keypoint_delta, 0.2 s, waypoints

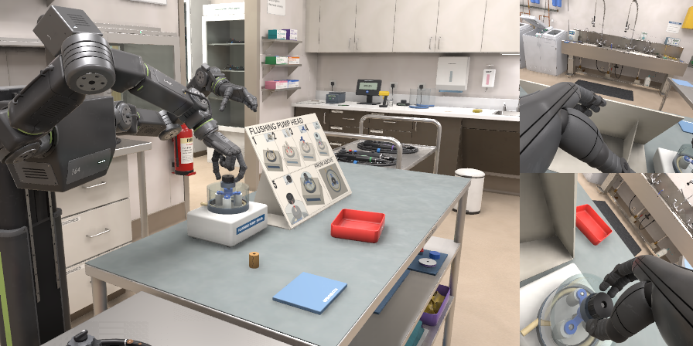R -78 292 1163, -1 100 -1, 97 1 -26, 38, tips 13 14 104, 20 64 105, 4 64 105, -8 34 50, -18 34 44. L -67 145 1468, 6 61 -79, -99 14 3, 81, tips 13 10 103, 18 -89 104, 3 -89 105, -11 -90 102, -24 -88 86. Base. Camera 1345, 0 24 97, 100 -1 0

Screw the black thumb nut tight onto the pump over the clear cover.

R499500499498499464503499538t500498500i500501500m501501500r499499503l500499503 L500500500500501500500501500 B500500500
